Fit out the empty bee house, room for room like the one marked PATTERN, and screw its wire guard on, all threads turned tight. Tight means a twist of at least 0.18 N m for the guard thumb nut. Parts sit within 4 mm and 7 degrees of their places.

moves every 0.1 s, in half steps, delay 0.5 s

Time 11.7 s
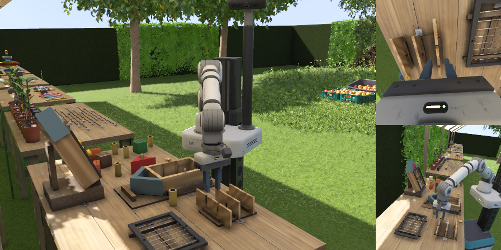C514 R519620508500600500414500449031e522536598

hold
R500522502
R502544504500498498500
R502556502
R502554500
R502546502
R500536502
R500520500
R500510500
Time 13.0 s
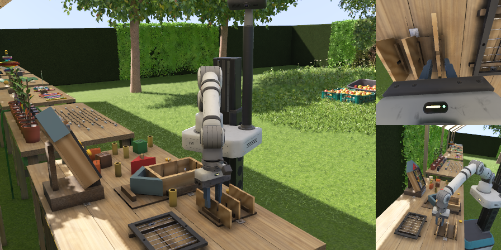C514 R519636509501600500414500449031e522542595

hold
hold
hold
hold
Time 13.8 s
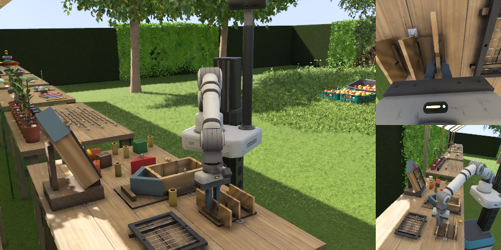C514 R519637509501600500414500449008e522542595

R500480500
R500460502500502500500
R495438512500508500500
R490428525502516500500
R475424552502532500500
R465428577500548500500
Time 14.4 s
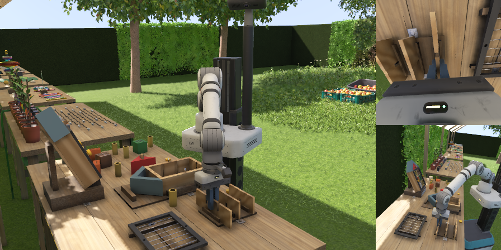C514 R519634509501600500414500449007e522542595

R455438596500562500500
R452450604500570502500
R452464606502574502500
R454472604502576500500
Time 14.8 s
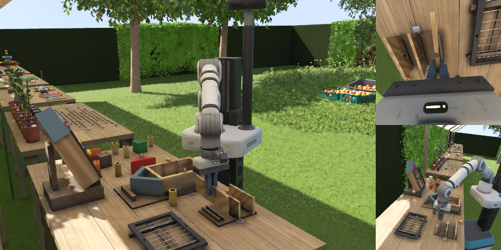C514 R515620517500600500406500465007e521530601

R452480604502578500500
R452484604502576500500
R454486602502572500500
R457488598500566500500
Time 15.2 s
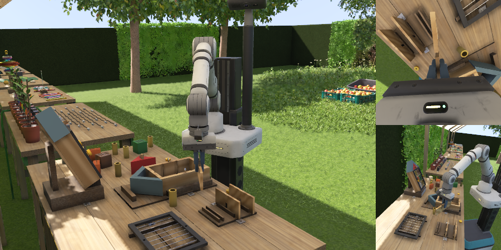C514 R506611536500600499400500509007e516509617

R459492589500554502500
R465496577502544502500
R472506560502532500500
R480518544500520500500
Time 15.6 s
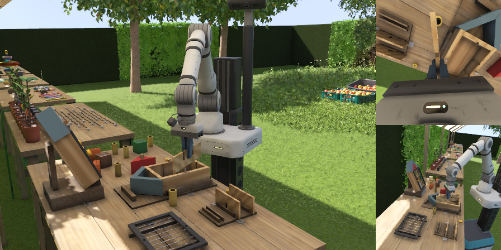C514 R495607560501600500424501566007e513497633

R490524525500510500500
R497524508
hold
R500506498
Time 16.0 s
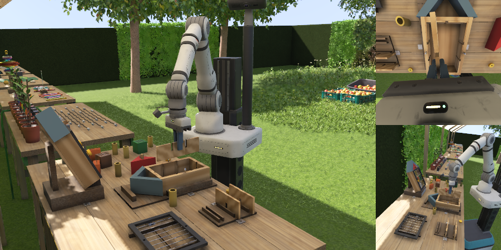C514 R488607575500600500447500585007e511491644

R500500500
hold
hold
hold
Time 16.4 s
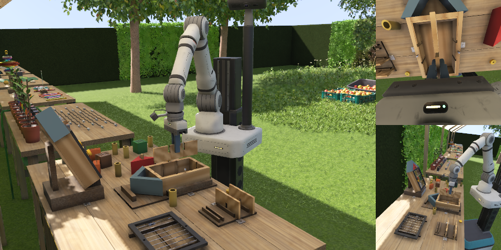C514 R487611577500600500449500586007e510492643

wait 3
R500522500514500503500
R500544500524500506500
R500544496520500506500
R502526498512500503500
R502508500506496501500
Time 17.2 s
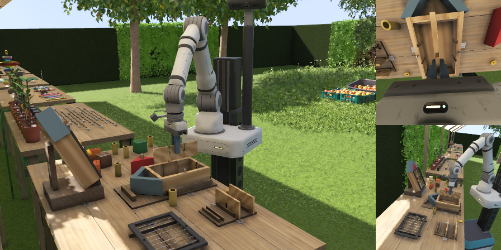C514 R487611577500600500449500586007e510492643

R501506494502494498500
R499506494500496500500
R496504498
R498502498496500504500
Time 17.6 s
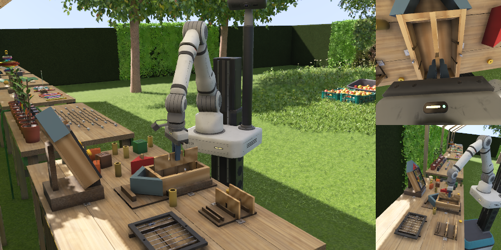C514 R487619577496599513450487585007e509497634

R498504498495500506500
R500504496498502504500
R502506496496506504500
R502508498490504499500
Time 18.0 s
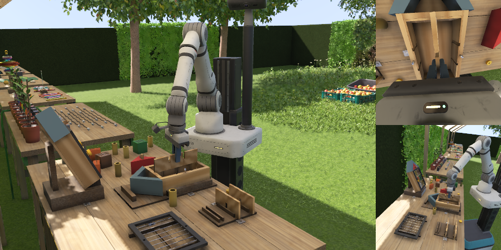C514 R487620576495599514448486584007e509498632

R500508504485500493500
R499506506483500490500
R499508506485500491500
R499506506
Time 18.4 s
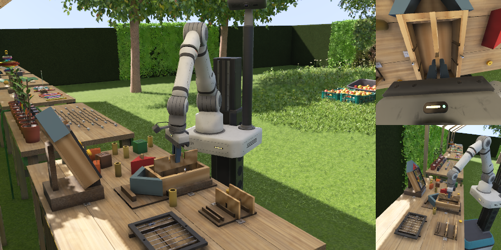C514 R487621576494599512450486585007e509498632

hold
R500500502500500500500
hold
hold
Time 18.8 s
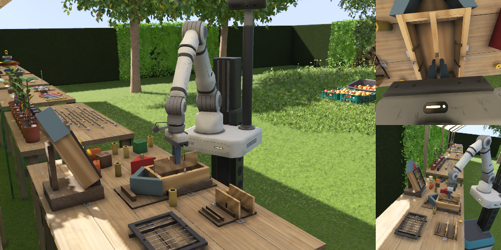C514 R487622577499600501449499586007e508496636

R500520502
R502540502
R502554502
R502552502
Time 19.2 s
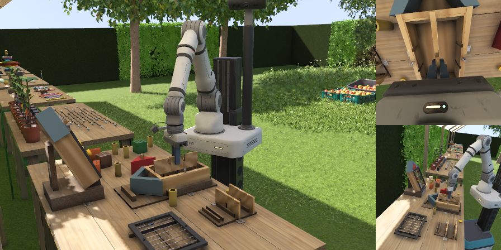C514 R486623577500600499449501586007e507496636

R502536502
R502518502
R502506502
hold
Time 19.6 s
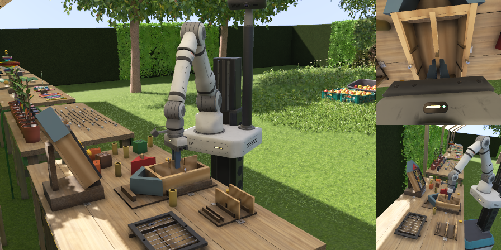C514 R487630577500600500449500586007e506499632

hold
hold
R500500500500500498513
hold
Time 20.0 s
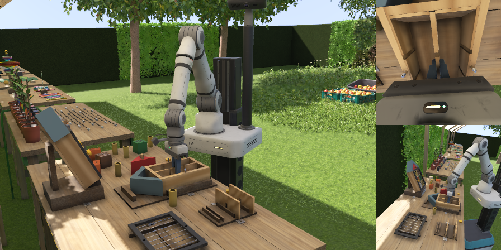C514 R487635577500600499449500586007e505502629

hold
hold
hold
hold
hold
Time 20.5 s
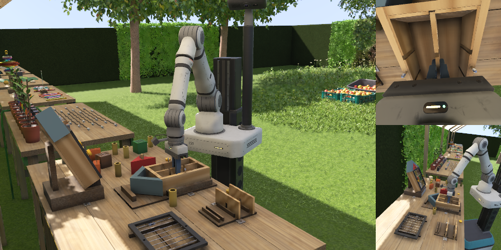C514 R487635577500600499449501586008e504502629

hold
R500482502
R500462500
R502442496500498502500
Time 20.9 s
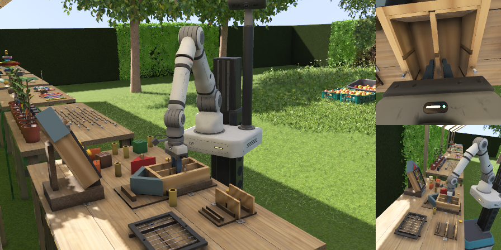C514 R487635577501600500449501586020e504502629

R509432487500490500510
R530436459500472500500
R551450430500452500500
R564470414502436500500
R567484410500430500500
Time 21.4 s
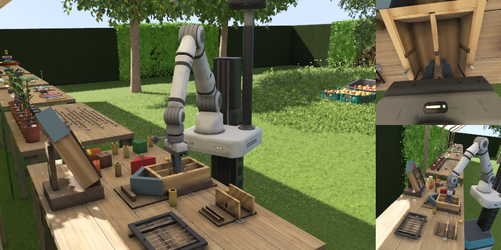C514 R487628577500600500449501586020e506498633

R564494414500426498500
R562498417500426498500
R560500419500426500500
R560500419498426500500
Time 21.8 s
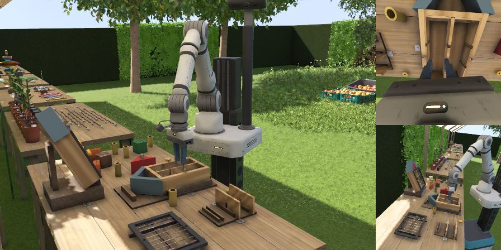C514 R494618566500600500429500570030e512498632

R560502419498428498500
R558502419500432498500
R555502427500442500500
R548504436498454500500
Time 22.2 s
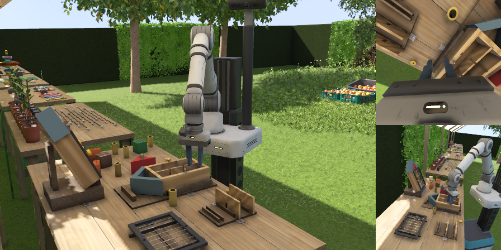C514 R508616548500600501403500523030e518505622

R539510449498468500500
R528516460498478500500
R516520477500486500500
R507522491
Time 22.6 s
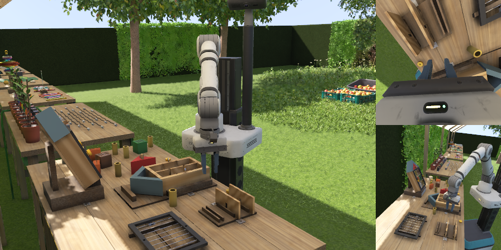C514 R521616531500600501404500471030e524515611

hold
R500504500
hold
hold
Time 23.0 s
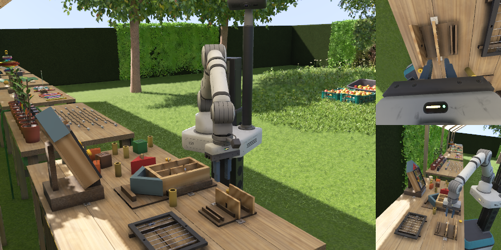C514 R529619521500600500413500451030e527523605

hold
hold
hold
hold
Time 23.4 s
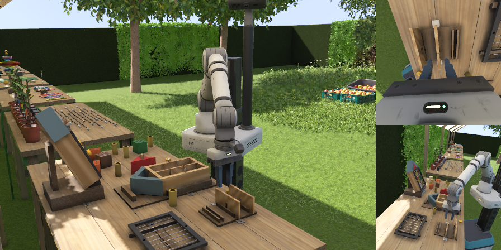C514 R529621521500600500414500449030e527524604

hold
R500518502
R500538502500498500500
R500552502
R500554500
R500546502
R500536502
R500522500
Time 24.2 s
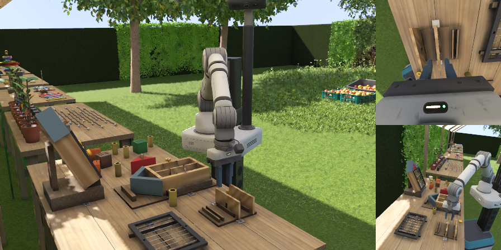C514 R529624521500600500414500449030e527525603

R500510500
R500504500
hold
R500500500500500500470
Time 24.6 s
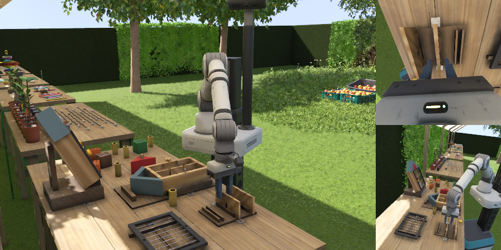C514 R529634521500600501414500449030e527530601

hold
hold
hold
hold
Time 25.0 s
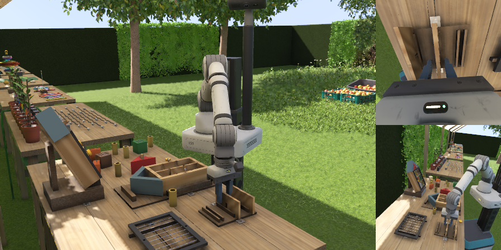C514 R529637521500600500414500449030e527531600

hold
hold
hold
R500480502
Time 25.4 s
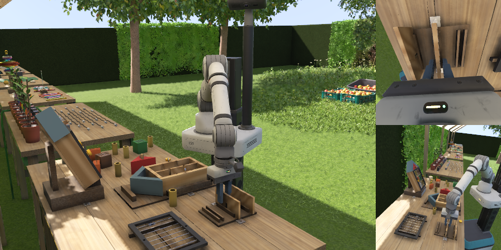C514 R529637521500600500414500449012e527531600

R498460502
R493440509
R482430518
R462426541
R442428561
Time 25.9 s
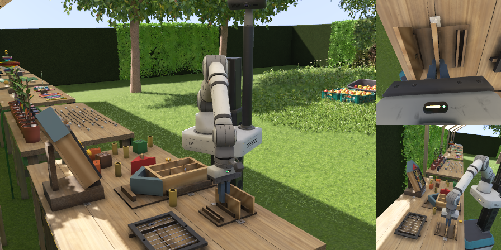C514 R529636521500600501414500449007e527530601

R428440578
R424454585
R421464589
R419470591500500500500
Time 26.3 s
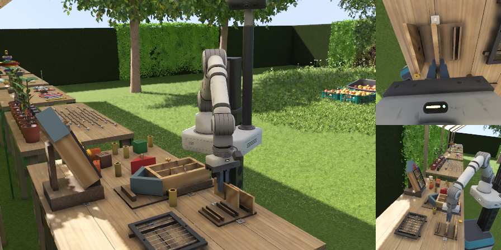C514 R527624524500600500414500449007e525520607

R417478591
R417482591
R422486585
R428490580
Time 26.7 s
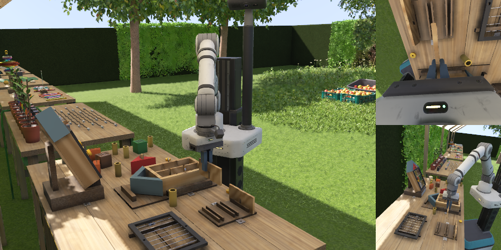C514 R511612540500600500414500449007e518505622

R435494570
R444498561
R457508548
R469518535
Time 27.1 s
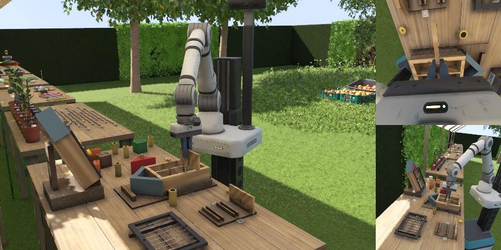C514 R493607559500600499414500449007e511496635

R484524519500500498500
R495524506
R500514500
hold
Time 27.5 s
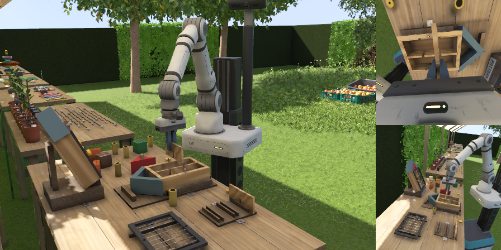C514 R480607574500600500414500449007e507492643

R500500500
hold
hold
hold
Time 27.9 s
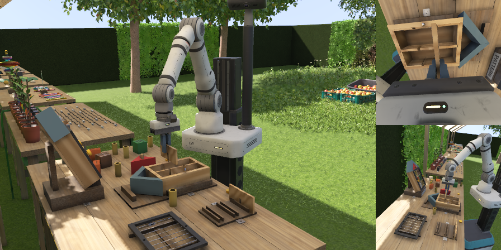C514 R477612577501600500414501449007e505493642

hold
hold
hold
R502522500503500488500
R502544500504500478500
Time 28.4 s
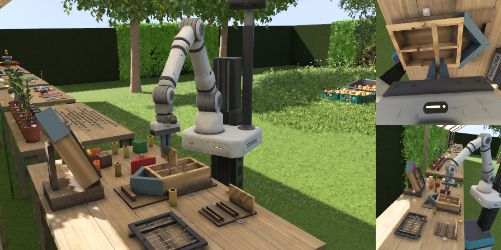C514 R477612577501600500414500449007e505493642

R498544498504500478500
R498526500501500486500
R496510500501496494500
R494508501500492498500
R491508505502494502500
R493504509504498504500
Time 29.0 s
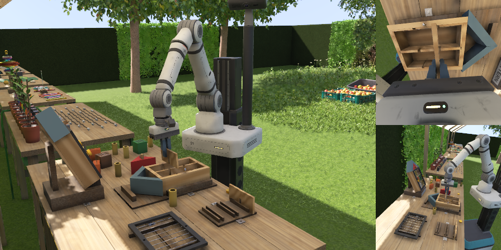C514 R477618577511599502415510449007e500498637

R497502506505500507500
R498502502507500507500
R498502502508504505500
R496504500506508505500
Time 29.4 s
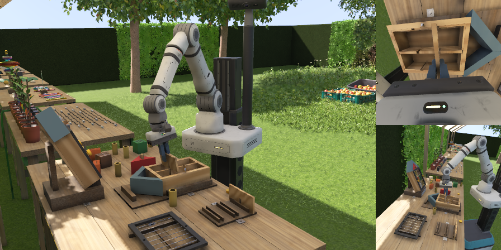C514 R476620577515599503417515446007e498499635

R500508500501506510500
R504510500495502516500
R506510501490500517500
R508508501491498513500
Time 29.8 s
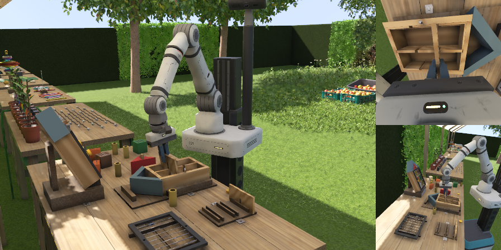C514 R476620577512599506416514448007e499499634

R506506499493498507500
hold
R502500500500500500500
hold
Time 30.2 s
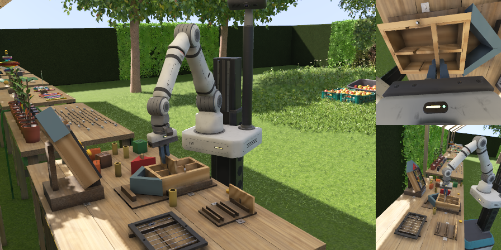C514 R476622577505600504414506450007e501498635

hold
R502508500
R502518500
R502528500
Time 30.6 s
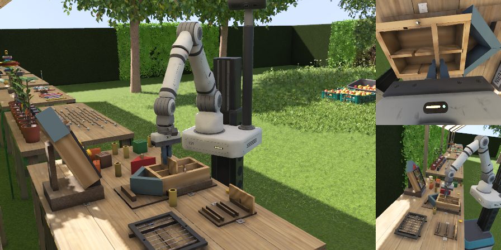C514 R477623577500600500414500449007e503497636

R502532500
R502538500
R502542500
R502534500
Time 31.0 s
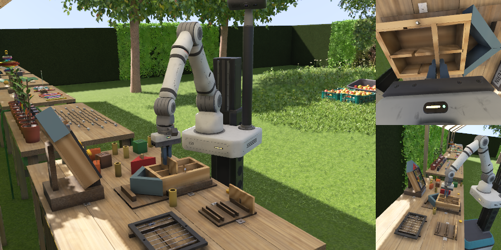C514 R477624577499600500414499449007e502498635

R502520500
R502510500
hold
hold
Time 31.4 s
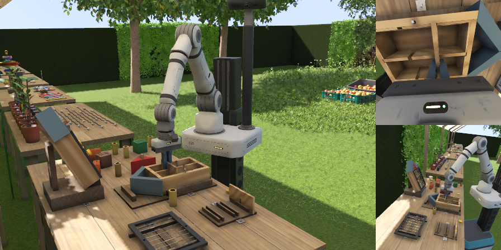C514 R477631577499600500414499449007e500502630

R502502502500500498513
hold
hold
hold
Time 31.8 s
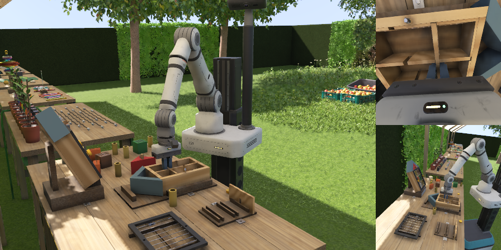C514 R477635577499600500414499449007e500503629

R498500500
hold
hold
hold
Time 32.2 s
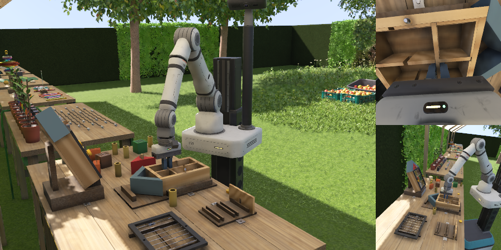C514 R477635577500600501414500449018e500503629

R500482500
R502460498
R507440495
R517432488500500500510
R546442464
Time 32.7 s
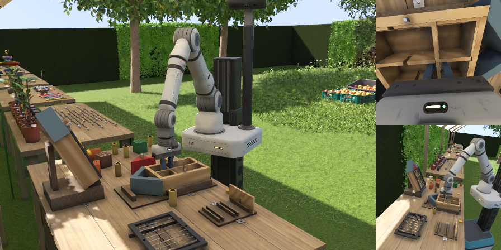C514 R477635577500600501414500449020e499503629

R578460441
R595478427
R600488423
R600494423
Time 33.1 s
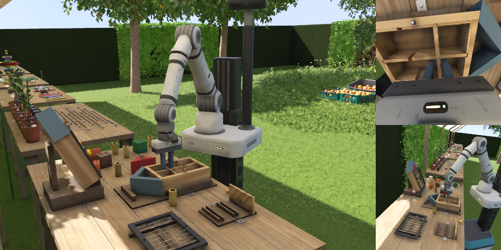C514 R478626576500600500414500449020e503498634

R600498423498500500500
R600498425
R600496425
R595496429
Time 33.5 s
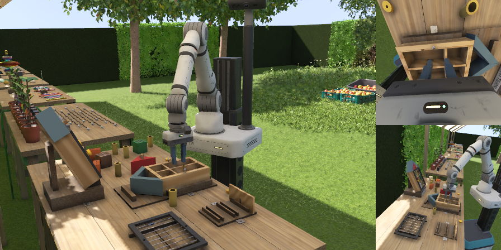C514 R494618564500600501414500449030e513499630

R589498432
R578498441
R567502448
R554508459
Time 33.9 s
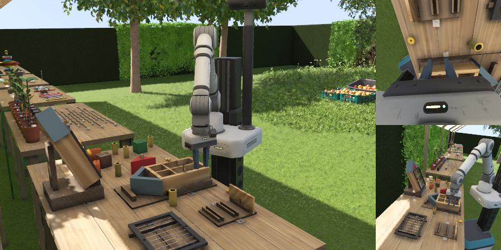C514 R516617548500600500414500449030e522505621

R541514468
R524520482
R509522493
R500514498
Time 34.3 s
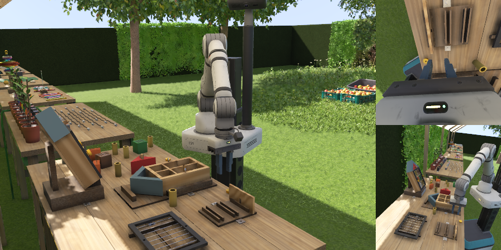C514 R535617534500600500414500449030e531513613

R500504500
hold
hold
hold
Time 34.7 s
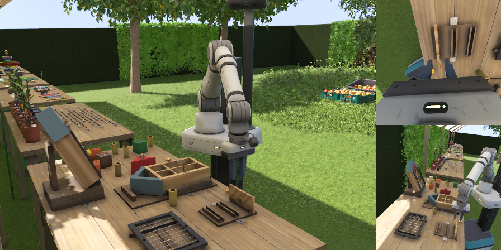C514 R542620528500600500414500449030e534518609

hold
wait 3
R500518502
R500536502
R500550502
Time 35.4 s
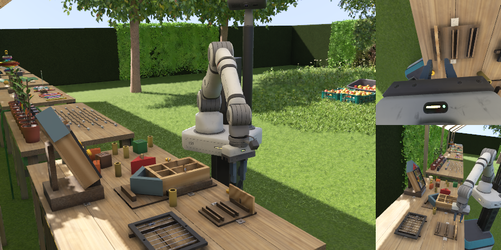C514 R542621528500600500414500449030e534518609

R500554502
R500548502
R500536500
R500522500
R500510500
